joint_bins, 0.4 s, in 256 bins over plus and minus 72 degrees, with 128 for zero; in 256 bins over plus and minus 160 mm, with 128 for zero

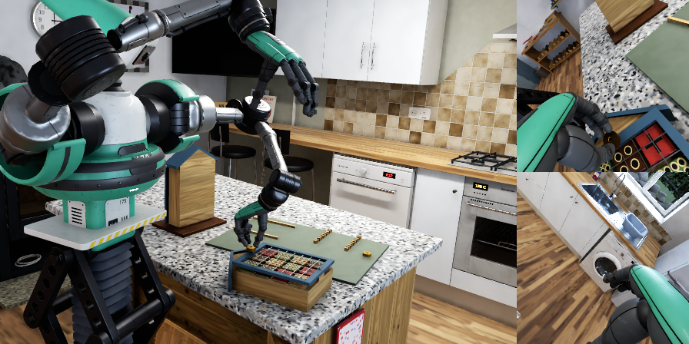R joints 121 22 -78 94 -96 100 -109, 431 7 526, 0 0 -100, 100 0 0, 96, tips 15 -12 123, 21 106 124, 4 106 125, -13 107 122, -28 104 102. L joints 92 75 -118 123 -80 95 41, 227 307 112, 1 0 -100, 100 -9 1, 14, tips 15 -33 124, 23 -61 125, 6 -61 126, -10 -40 65, -22 -39 58. Torso joints 405. Base. Camera 797 -815 608, -43 87 -23, 89 45 5

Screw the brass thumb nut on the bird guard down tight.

128 128 128 128 128 128 128 255 128 128 128 128 128 128 128 128 128 128 128 128 128 128 128 123 150 134 124 147 104 166 38 128 128 128 128 128 128 128 128 128 128 128 129 128 128 128 128 128 128 128
